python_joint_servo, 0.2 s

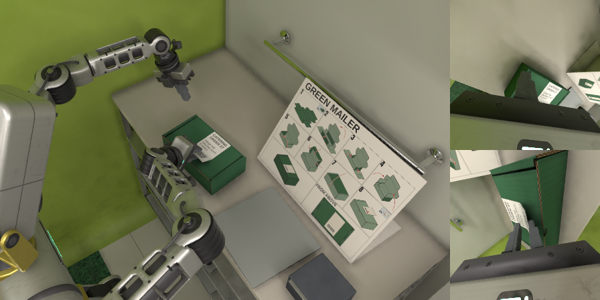R joints 99 -5 -110 83 -133 58 10, 541 146 96, 73 27 -63, -64 -5 -77, 16. L joints 102 37 -105 46 113 -77 32, 629 322 136, 22 -22 -95, 40 -87 29, 0. Torso joints 304. Base. Camera 164 -502 1036, 38 50 -78, 80 -60 0
right.servo_j([1.735, -0.084, -1.923, 1.452, -2.322, 1.015, 0.170])
right.gripper.move(0.016)
left.servo_j([1.780, 0.651, -1.828, 0.807, 1.971, -1.338, 0.566])
left.gripper.move(0.000)
torso.move(0.304)
base.move(0.000, 0.000, 0.000)

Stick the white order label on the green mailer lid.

right.servo_j([1.735, -0.083, -1.922, 1.452, -2.321, 1.014, 0.169])
